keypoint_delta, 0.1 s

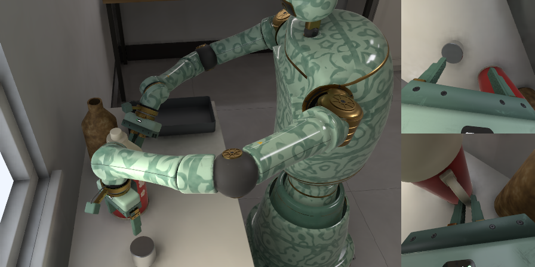R -215 848 877, -36 72 -60, -86 0 51, 13. L -195 831 620, 1 100 -1, -73 1 69, 92. Base. Camera 1688, 0 66 75, 100 0 0

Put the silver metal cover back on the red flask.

R501500499487501508509501494 L529539479502499503500500500 B500500500
